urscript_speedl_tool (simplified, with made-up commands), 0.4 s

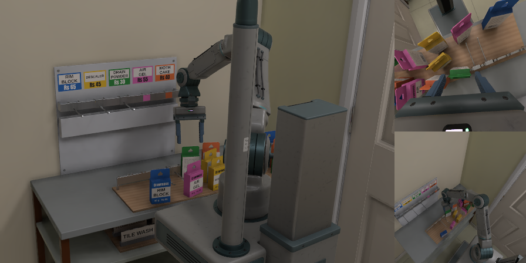R -3 667 1727, 6 97 -26, -98 0 -21, 70. Base. Camera 818, 1 34 94, 100 -3 0

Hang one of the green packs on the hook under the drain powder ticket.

speedl(in_tool([-0.027, -0.004, 0.081, 0.00, 0.00, 0.00]), a=5)
rq_move(93)
set_base([0.000, 0.000, 0.000])
